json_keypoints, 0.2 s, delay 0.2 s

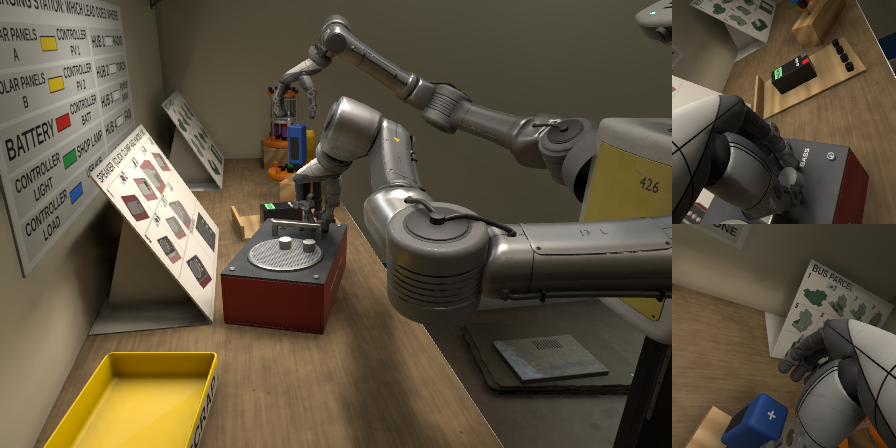R 637 -682 1079, -1 1 -100, 93 -38 -1, 74, tips 11 6 134, 25 96 136, 6 96 135, -11 97 131. L 583 -226 936, 0 0 -100, -53 85 0, 15, tips 16 -34 135, 26 -66 136, 7 -66 136, -11 -44 71. Base. Camera 615 645 1271, -7 -93 -36, -100 6 2
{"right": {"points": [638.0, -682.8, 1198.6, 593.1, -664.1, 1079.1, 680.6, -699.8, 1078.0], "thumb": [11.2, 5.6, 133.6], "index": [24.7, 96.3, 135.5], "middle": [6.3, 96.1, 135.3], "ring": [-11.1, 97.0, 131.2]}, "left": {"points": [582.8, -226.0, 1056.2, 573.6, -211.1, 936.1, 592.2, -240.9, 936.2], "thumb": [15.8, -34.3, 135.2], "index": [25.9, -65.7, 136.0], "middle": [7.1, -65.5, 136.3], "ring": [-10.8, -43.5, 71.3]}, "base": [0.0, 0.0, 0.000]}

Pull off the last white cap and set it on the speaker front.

{"right": {"points": [638.0, -682.9, 1198.5, 592.9, -664.1, 1079.1, 680.8, -699.9, 1078.0], "thumb": [11.6, 5.5, 133.6], "index": [24.7, 96.5, 135.5], "middle": [6.3, 97.1, 135.6], "ring": [-11.2, 96.6, 131.2]}, "left": {"points": [583.2, -226.0, 1066.5, 578.1, -217.4, 946.5, 588.7, -234.5, 946.5], "thumb": [20.3, -73.9, 115.0], "index": [22.1, -45.8, 127.1], "middle": [6.1, -47.0, 125.2], "ring": [-10.8, -43.6, 65.9]}}
